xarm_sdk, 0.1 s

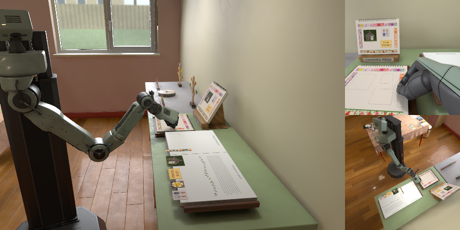R 37 698 18, -52 26 -81, 51 86 -5, 0, tips 21 48 149, 22 63 151, 8 52 82, -14 50 73. Base. Camera 1277 164 559, -86 38 -34, 40 92 1
arm.set_servo_cartesian([37.2, 698.1, 17.8, -176.3, -35.6, 147.4])
arm.set_gripper_position(0)
arm.move_thumb(21.3, 47.7, 148.5)
arm.move_index(22.2, 63.3, 150.7)
arm.move_middle(8.2, 52.4, 81.6)
arm.move_ring(-13.6, 49.5, 72.5)
base.move(0.0, 0.0, 0.0)

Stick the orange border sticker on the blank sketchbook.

arm.set_servo_cartesian([36.8, 697.8, 2.0, -172.2, -34.0, 145.0])
arm.set_gripper_position(1)
arm.move_thumb(19.8, 50.2, 147.5)
arm.move_index(22.8, 59.0, 149.5)
arm.move_middle(8.2, 52.4, 81.8)
arm.move_ring(-13.6, 49.6, 73.5)
